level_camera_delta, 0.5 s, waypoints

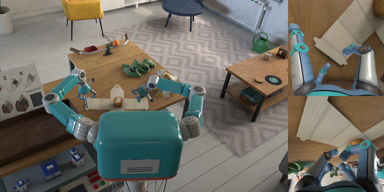R 30 1280 1529, -46 84 28, -88 -47 -3, 6, tips 0 0 124, 20 0 91, 0 19 91, -20 0 91. L -304 1300 1505, 24 97 1, 97 -24 7, 45, tips 0 29 111, 95 0 110, 0 -29 111, -94 0 111. Base. Camera 1348, 4 64 77, 100 -6 0

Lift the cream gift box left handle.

R476551499499502491498t500501499i500500500m500500500r500500500 L493535499500500509501i502500499m500500500r497500497 B500500500
